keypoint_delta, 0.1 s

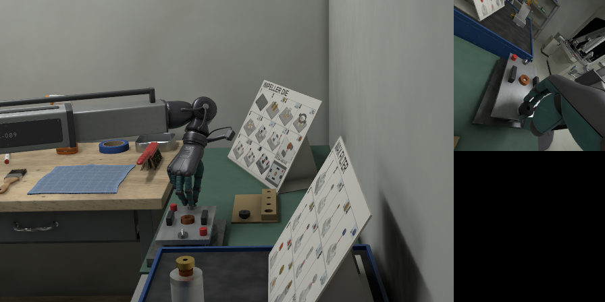R -116 581 1572, 1 100 0, -44 0 -90, 25, tips 14 27 122, 24 68 123, 6 67 123, -8 29 66, -17 30 57. Base. Camera 1573, -1 28 96, 100 4 0

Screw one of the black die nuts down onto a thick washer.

R500500501501500504500500494t500499500i500501500m500501500r500500500l501500500 B500500500
